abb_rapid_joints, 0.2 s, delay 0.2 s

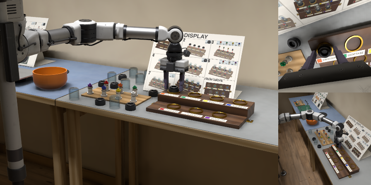R joints -4 92 94 61 87 87 116, 829 -294 868, 1 -1 -100, 12 -99 1, 57. Torso joints 614. Base. Camera -591 -1165 1355, 77 57 -29, 60 -80 0
MoveAbsJ [-3.8,91.9,93.8,60.7,86.5,87.2,116.4], vmax, fine, tool0;
g_MoveTo 57.2;
Set_torso [614.1];
Set_base [0.0,0.0,0.0];

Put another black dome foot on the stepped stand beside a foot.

MoveAbsJ [-3.9,92.3,93.5,60.8,86.3,87.5,116.4], vmax, fine, tool0;
g_MoveTo 62.1;
